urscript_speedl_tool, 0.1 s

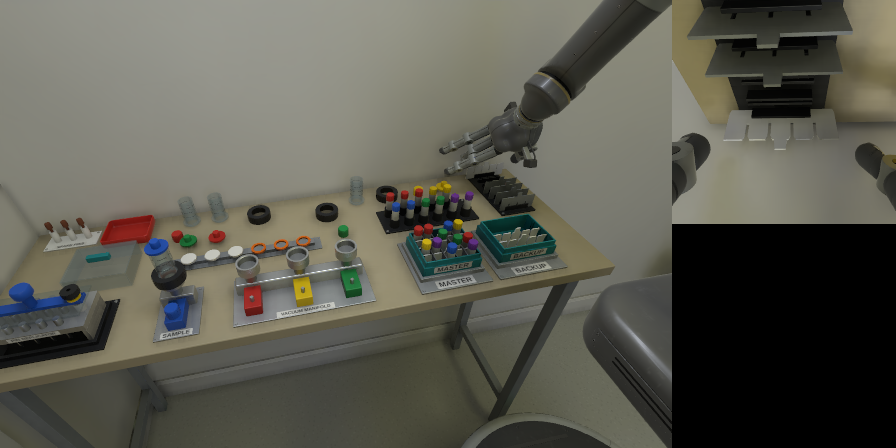R 393 487 866, -7 85 52, -99 -1 -11, 116, tips 0 -71 176, 30 124 157, 0 68 178, -30 125 157. Base. Camera 554, -2 62 78, 100 4 0

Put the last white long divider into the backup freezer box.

speedl(in_tool([0.029, -0.009, 0.084, -0.08, -0.11, -0.10]), a=5)
rq_move(60)
set_thumb([0.000, 0.000, 0.000])
set_index([0.000, 0.000, 0.000])
set_middle([0.000, 0.000, 0.000])
set_ring([0.000, 0.000, 0.000])
set_base([0.000, 0.000, 0.00])
